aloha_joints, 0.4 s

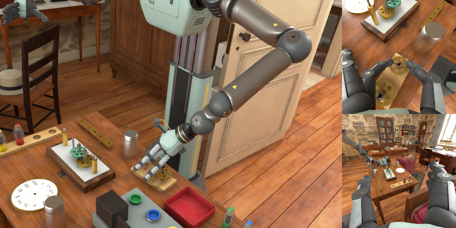R joints 5 59 12 91 -65 46 121, 536 -346 358, 41 91 -7, 91 -40 8, 126, tips 0 -75 145, 23 74 147, 0 74 147, -23 74 147. L joints 37 82 -76 104 -19 14 139, 473 342 75, 41 -57 -72, -82 -57 -2, 28, tips 0 26 145, 23 -98 133, 0 -20 147, -23 -98 133. Torso joints 817. Base. Camera 1090 978 791, -64 -57 -52, -71 70 10
[0.643, 1.433, -1.322, 1.812, -0.328, 0.236, 2.434, 0.23, 0.000, 0.026, 0.145, 0.023, -0.098, 0.133, 0.000, -0.020, 0.147, -0.023, -0.098, 0.133, 0.090, 1.037, 0.207, 1.586, -1.137, 0.811, 2.120, 1.00, 0.000, -0.075, 0.145, 0.023, 0.074, 0.147, 0.000, 0.074, 0.147, -0.023, 0.074, 0.147, 0.817, 0.000, 0.000, 0.000]

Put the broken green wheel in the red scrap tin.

[0.762, 1.352, -1.246, 1.806, -0.552, 0.214, 2.438, 0.21, 0.000, 0.024, 0.145, 0.023, -0.103, 0.130, 0.000, -0.022, 0.146, -0.023, -0.103, 0.130, 0.095, 1.038, 0.201, 1.583, -1.136, 0.812, 2.119, 1.00, 0.000, -0.075, 0.145, 0.023, 0.074, 0.147, 0.000, 0.074, 0.147, -0.023, 0.074, 0.147, 0.817, 0.000, 0.000, 0.000]
